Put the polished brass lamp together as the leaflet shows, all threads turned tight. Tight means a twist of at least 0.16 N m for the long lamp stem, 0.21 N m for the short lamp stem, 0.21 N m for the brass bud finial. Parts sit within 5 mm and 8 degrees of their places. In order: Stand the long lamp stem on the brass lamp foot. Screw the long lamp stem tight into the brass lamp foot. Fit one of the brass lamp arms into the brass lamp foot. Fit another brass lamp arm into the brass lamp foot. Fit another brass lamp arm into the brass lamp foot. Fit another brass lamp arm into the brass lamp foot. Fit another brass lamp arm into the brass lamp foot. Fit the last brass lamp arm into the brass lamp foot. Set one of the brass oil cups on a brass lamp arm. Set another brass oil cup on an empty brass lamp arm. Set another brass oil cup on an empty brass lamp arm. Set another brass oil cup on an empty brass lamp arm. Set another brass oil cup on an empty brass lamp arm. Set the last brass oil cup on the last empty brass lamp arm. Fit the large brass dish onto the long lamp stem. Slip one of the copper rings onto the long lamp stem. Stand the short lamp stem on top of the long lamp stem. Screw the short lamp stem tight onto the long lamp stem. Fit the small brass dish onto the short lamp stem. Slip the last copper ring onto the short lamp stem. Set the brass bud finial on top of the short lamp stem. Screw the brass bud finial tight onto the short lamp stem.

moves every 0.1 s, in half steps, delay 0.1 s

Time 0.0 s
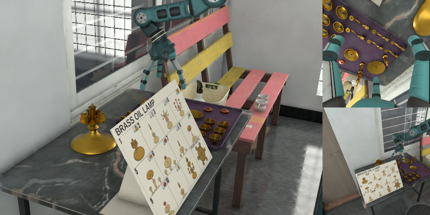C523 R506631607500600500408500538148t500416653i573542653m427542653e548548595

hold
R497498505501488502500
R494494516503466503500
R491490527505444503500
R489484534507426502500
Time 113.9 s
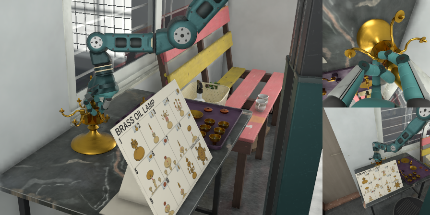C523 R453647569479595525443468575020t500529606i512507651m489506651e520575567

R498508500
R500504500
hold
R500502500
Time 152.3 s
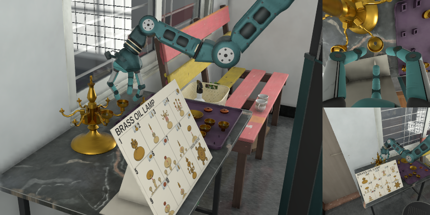C523 R480633580498600501591501542051t500466652i529517652m471517652e557591571

R612520562502476496500
R617526552500474496500
R620528544500474496500
R623530539499476497500
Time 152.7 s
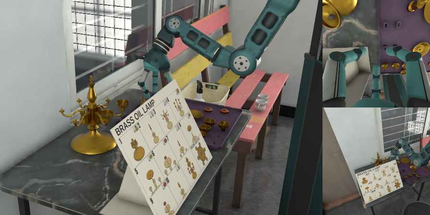C523 R504637593499600501581501558051t500466652i529517652m471517652e573599575

R626532533499478497500
R625536531501482498500
R623540530501488498500
R622544527
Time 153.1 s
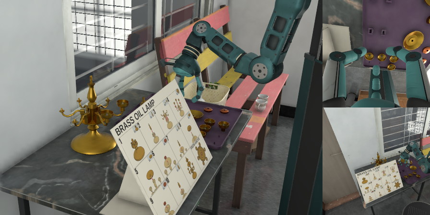C523 R531644601498600501572501570051t500466652i529517652m471517652e591604572

R621548529500502496500
R616552529500510496500
R610558529499516497500
R591560522499516497500
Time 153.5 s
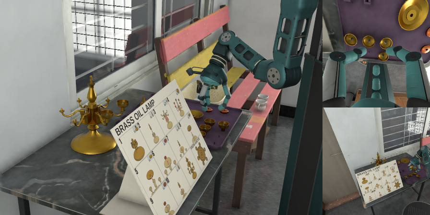C523 R556654607499600500574501567052t500466652i530517652m471517652e603606564

R558560513500512496500
R527546508502506496500
R510522502
R502506501
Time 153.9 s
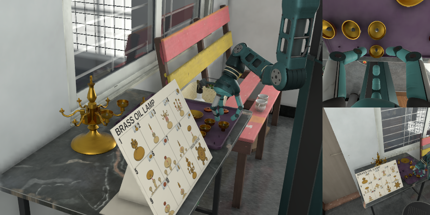C523 R567664609500600500578500562052t500466652i530517652m471517652e605606559

hold
hold
R500508500
R501518498500502500500
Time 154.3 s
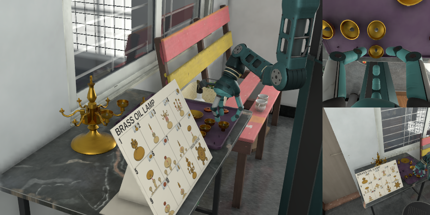C523 R567665609500600500578500562052t500466652i530517652m471517652e605606559

R501526498
R500530500
R500526500
R500518500
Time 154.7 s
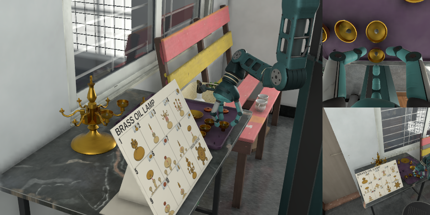C523 R567671609500600500579500561052t500466652i530517652m471517652e605606559

R500510500
hold
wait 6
R501498498t500506500i496498500m504498500
Rt500511500i491495500m509495500
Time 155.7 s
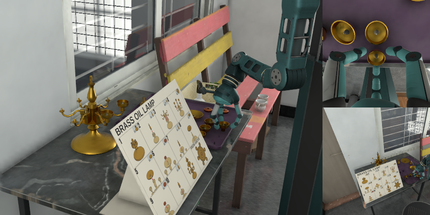C523 R567672609500600500579500561051t500466652i529517652m471517652e605606559

R500500500t500511500i490494500m509495500
Rt500505500i496498500m505497500
Rt500502499i498499499m502499499
Rt500505497i494496497m506496497
Rt500509496i489494495m510494495
Rm511494495
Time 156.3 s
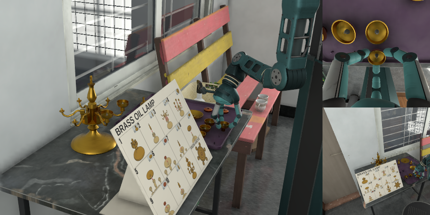C523 R567672609500600500579500561037t500475652i524514652m476514652e605606559

hold
Rm510494496
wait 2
R500480500
R494460499
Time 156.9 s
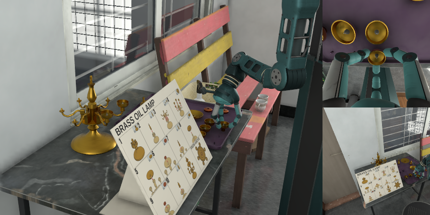C523 R567672609500600500579500561036t500475652i523514652m477513652e605606559

R463444499498498499500
R427434497496496498500
R398434497496496498500
R383438497496500498500
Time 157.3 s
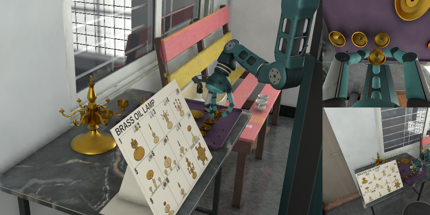C523 R556659608501600499578500563036t500475652i523514652m477513652e604606562

R377442494498508499500
R376444492498514499500
R374448491498520499500
R374452493497526501500
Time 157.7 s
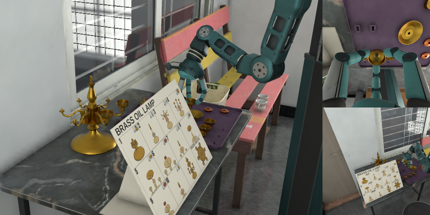C523 R530647607503600498582499558036t500475652i523514652m477513652e592604573

R371456494499532502500
R370458495499536502500
R370460495499538502500
R370464495499540502500
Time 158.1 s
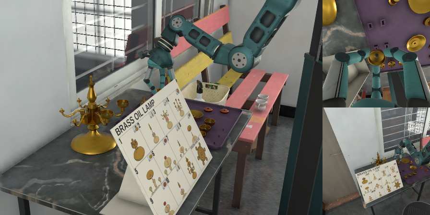C523 R502637605503600496593499536036t500475652i523514652m477513652e574598581

R368466495499542502500
R368468495499542502500
R371474494501542503500
R377482494503540503500
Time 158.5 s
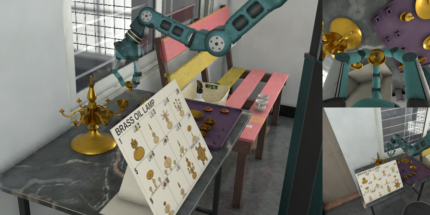C523 R474630604502600494600499507036t500475652i523514652m477513652e553585584

R409504496504528506500
R448524498504516506500
R481524502503508503500
hold
